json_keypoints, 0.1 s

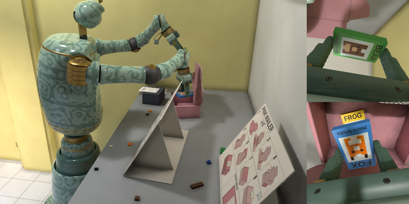R 621 3 915, 12 2 -99, -17 99 0, 54. L 630 151 1125, 61 -6 -79, 19 98 7, 84. Base. Camera 230 -1429 1495, 13 91 -39, 99 -15 -1
{"right": {"points": [606.2, 1.3, 1034.4, 626.8, -33.4, 915.5, 614.6, 39.5, 915.1]}, "left": {"points": [557.0, 158.2, 1219.8, 639.7, 201.6, 1128.3, 620.3, 100.0, 1121.3]}, "base": [0.0, 0.0, 0.000]}

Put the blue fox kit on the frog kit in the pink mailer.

{"right": {"points": [607.3, 0.4, 1020.7, 627.7, -32.8, 901.8, 616.0, 37.4, 901.5]}, "left": {"points": [556.9, 158.3, 1219.8, 639.4, 200.7, 1128.3, 620.4, 101.1, 1121.4]}}
